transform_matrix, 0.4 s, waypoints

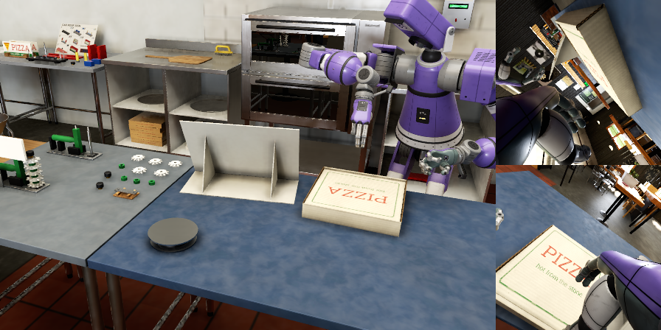R 439 -103 1019, -12 -3 -99, 96 24 -12, 74, tips 15 2 124, 23 91 125, 7 92 125, -10 40 66. L 456 166 971, 97 25 2, -25 97 0, 27, tips 15 -26 124, 24 -67 125, 7 -68 125, -10 -40 66. Base. Camera 1884 415 1570, -75 -53 -41, -58 81 1
right matrix: -0.244 0.962 -0.121 0.439 0.970 0.243 -0.029 -0.103 0.001 -0.125 -0.992 1.019; gripper: 0.074; thumb: 0.015 0.002 0.124; index: 0.023 0.091 0.125; middle: 0.007 0.092 0.125; ring: -0.010 0.040 0.066
left matrix: 0.020 -0.253 0.967 0.456 0.009 0.967 0.253 0.166 -1.000 0.004 0.022 0.971; gripper: 0.027; thumb: 0.015 -0.026 0.124; index: 0.024 -0.067 0.125; middle: 0.007 -0.068 0.125; ring: -0.010 -0.040 0.066
base: 0.000 0.000 0.000

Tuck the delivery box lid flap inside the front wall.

done
